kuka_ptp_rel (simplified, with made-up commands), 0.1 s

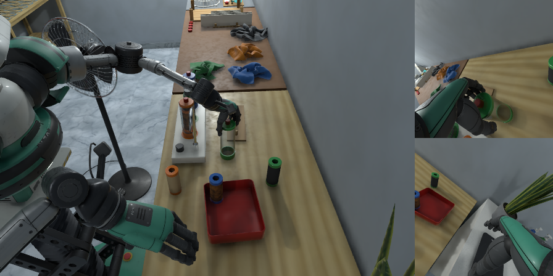R joints 73 80 -56 134 -112 80 -127, 421 -251 304, 0 0 -100, 100 0 0, 96, tips 15 -12 123, 21 106 124, 4 106 125, -13 107 122, -28 104 102. L joints 74 48 -78 92 40 -87 90, 577 281 146, -1 1 -100, -70 -71 0, 71, tips 15 -4 125, 21 -91 126, 4 -89 125, -13 -89 122, -27 -90 109. Torso joints 311. Base. Camera 532 -521 806, -3 75 -66, 100 0 -4

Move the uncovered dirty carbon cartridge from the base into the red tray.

L: PTP_REL {A1 2.14, A2 0.70, A3 -0.31, A4 0.82, A5 1.61, A6 -0.81, A7 -1.02}
L: GRIP(65.5)
L: SET_index({index_x -0.1, index_y 1.7, index_z 0.0})
